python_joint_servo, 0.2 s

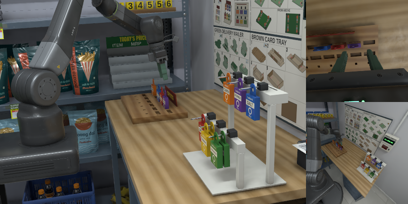R joints -41 43 74 -8 56 46, 564 322 174, 17 -1 -99, 0 -100 1, 48. Torso joints 525. Base. Camera 200 -1248 504, 19 95 -27, 98 -21 -6
arm.servo_j([-0.721, 0.754, 1.283, -0.142, 0.982, 0.795])
arm.gripper.move(0.048)
torso.move(0.525)
base.move(0.000, 0.000, 0.000)

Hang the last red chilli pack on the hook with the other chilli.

arm.servo_j([-0.778, 0.838, 1.185, -0.146, 0.999, 0.850])
